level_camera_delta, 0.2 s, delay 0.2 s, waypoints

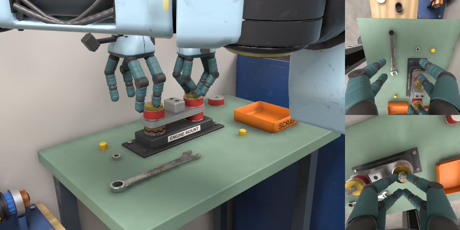R 49 235 810, 0 100 0, 92 0 39, 14, tips 19 -15 130, 19 15 130, -19 6 130, -19 -6 130. L -78 198 638, 0 100 1, -64 -1 77, 66, tips 19 41 131, 19 -41 131, -19 -41 131, -19 41 131. Base. Camera 346, -1 35 94, 100 4 0

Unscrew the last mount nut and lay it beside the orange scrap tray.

R511500514500383500486t500505498i500494498m500494497r500507497 L500500500500498500501t500500500i500500500m500500500r500499500 B500500500
